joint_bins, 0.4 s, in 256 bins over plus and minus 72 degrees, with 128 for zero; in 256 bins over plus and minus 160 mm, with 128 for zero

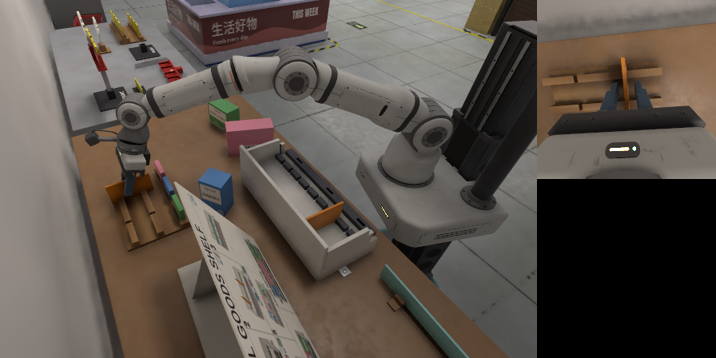R joints 5 62 46 10 54 -28, 864 -44 51, 33 11 -94, 31 -95 0, 29. Torso joints 433. Base. Camera 631 627 665, -16 -71 -69, -98 20 2

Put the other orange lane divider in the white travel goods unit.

128 128 128 128 128 128 0 128 128 128 128
